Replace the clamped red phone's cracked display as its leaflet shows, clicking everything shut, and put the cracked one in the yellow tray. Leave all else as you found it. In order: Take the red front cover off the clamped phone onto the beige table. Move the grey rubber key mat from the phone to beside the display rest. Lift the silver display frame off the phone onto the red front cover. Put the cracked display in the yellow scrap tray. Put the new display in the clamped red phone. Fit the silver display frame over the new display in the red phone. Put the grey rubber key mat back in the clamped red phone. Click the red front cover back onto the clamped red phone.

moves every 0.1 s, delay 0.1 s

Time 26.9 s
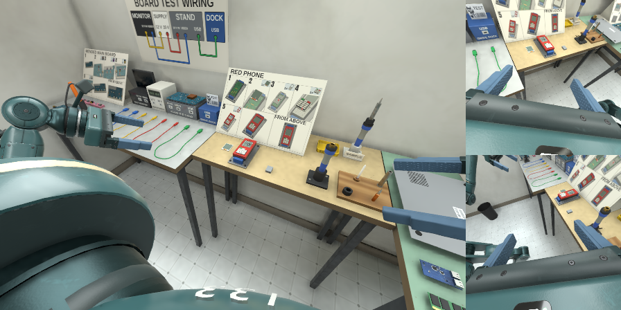C539 R566553298434547558563492578110e617580214 L444567355575550543548504412110e402589276 E535540

hold
B501502504
B504506514
B508513528
B512519542
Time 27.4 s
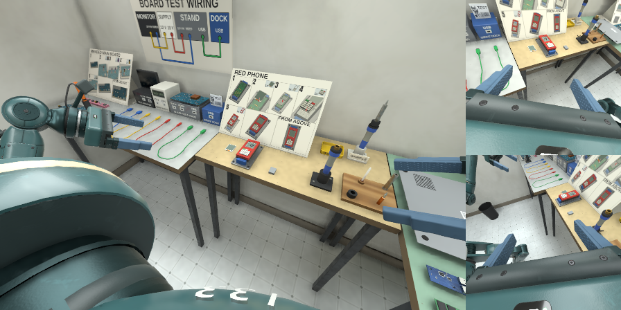C539 R566553298434547558563492578110e617580212 L444567355575550543548504412110e403589276 E535540

B515525554
B518529563
B519532569
B520534574
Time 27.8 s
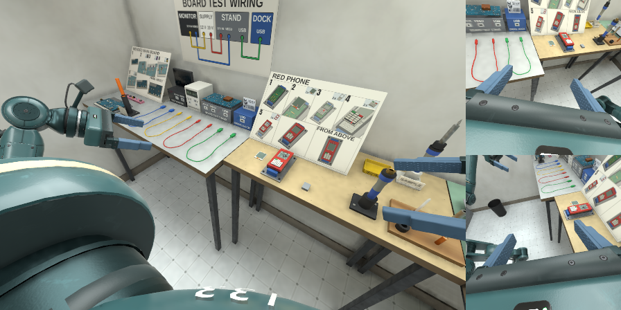C539 R566553298434547558563492578110e617580214 L444567355575550543548504412110e402589275 E535540

B520535574
B520534572
B518531567
B516528561
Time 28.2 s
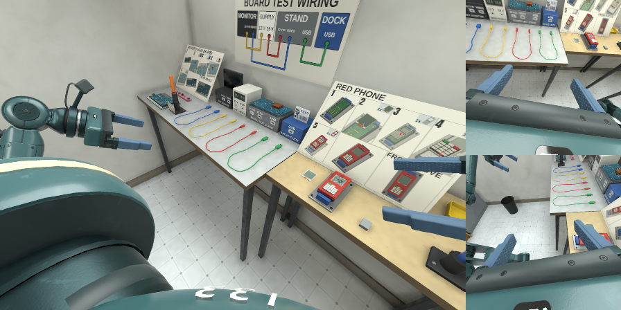C540 R566553298434547558562492578110e617580214 L444567355575550543548504412110e402589275 E535540

B513523550
B511517538
B507511525
B503505511
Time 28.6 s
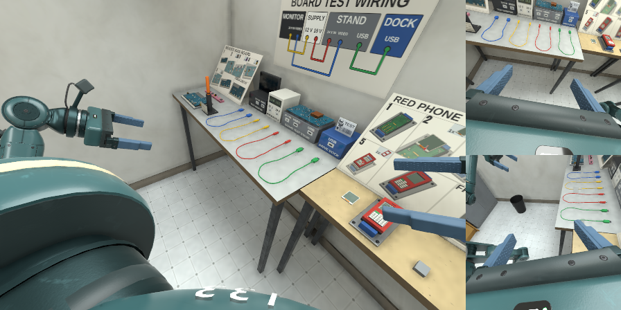C540 R566553298434548558563492578110e617580214 L444567355575550543548504412110e402589275 E535540

hold
hold
hold
hold
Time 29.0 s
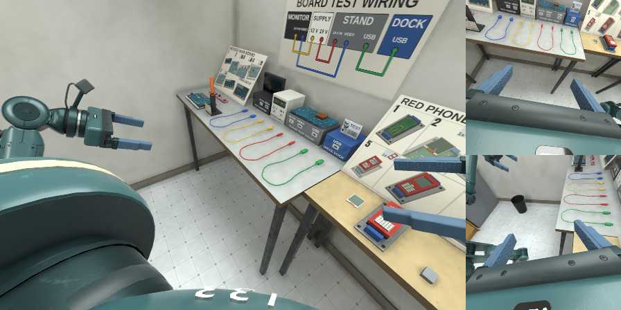C539 R566553298434547558563492578110e617580214 L444567355575550543548504412110e402589275 E535540

E499500
E485500
E459499
E425498
E394497
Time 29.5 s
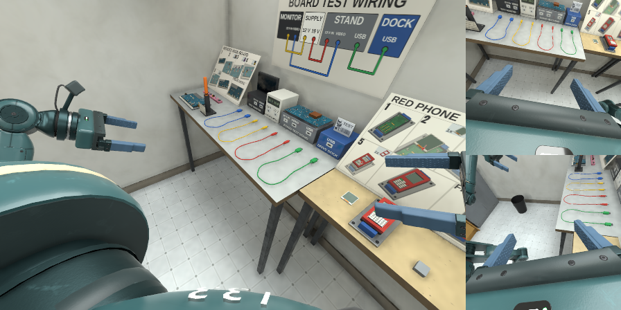C539 R562553301431547554558492581110e617580221 L437567352572550548553504415110e400589270 E532539

E371496
E361496
E366496
E385497
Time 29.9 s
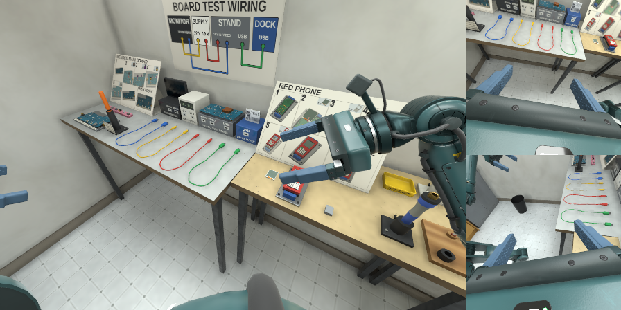C539 R520553320413547514512492599110e607580276 L386567304541550576587504451110e392590215 E503539

E416497
E451498
hold
hold
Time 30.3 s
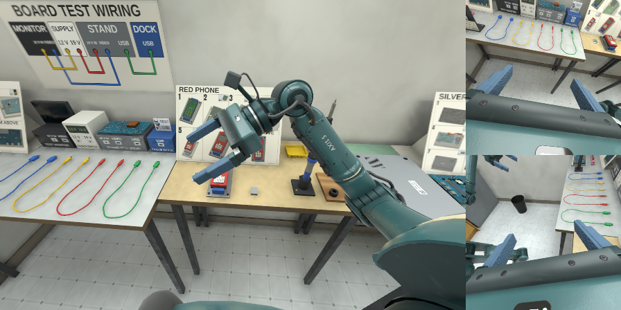C538 R480553319415547477470492595110e577580315 L364567248505550586600504492110e408590169 E479538

hold
hold
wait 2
R500502504500503500500
R501504508499507499500
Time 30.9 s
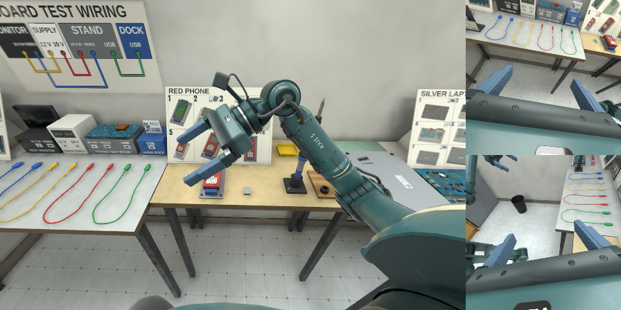C538 R478553318415547476469492595110e576580316 L364567246504550587600504493110e409590168 E478538

R502507512498512498500
R502509516498516498500
R502510518498517498500
R503510518498517498500
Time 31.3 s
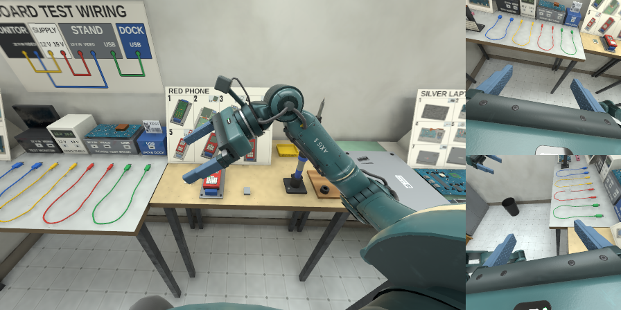C538 R479557324413549491487495599110e581581314 L364567246504550587600504493110e409590168 E478538

R503511518497518498500
R503511518497518498500
R502510518498518498500
R503510518498517498500
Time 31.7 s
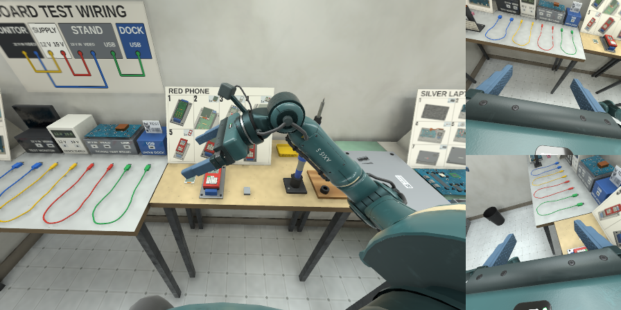C538 R480561332415552512514500599110e583581312 L364567246504550587600504493110e409590168 E478538

R503510518498517498500
R503510519498518498500
R502510518498518498500
R503511518497517497500
